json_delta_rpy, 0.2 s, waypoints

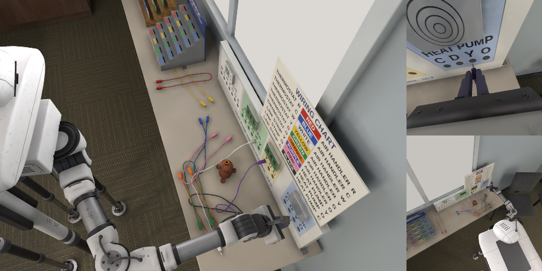R 909 -245 877, 72 15 -68, 21 -98 0, 11. Base. Camera 609 -462 1850, 6 52 -85, 99 -12 0

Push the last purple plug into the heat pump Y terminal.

{"arm": {"position": {"x": 2.0, "y": -0.2, "z": 1.0}, "rotation": {"roll": 0.0, "pitch": 0.0, "yaw": -0.5}, "grip": 0.00}}
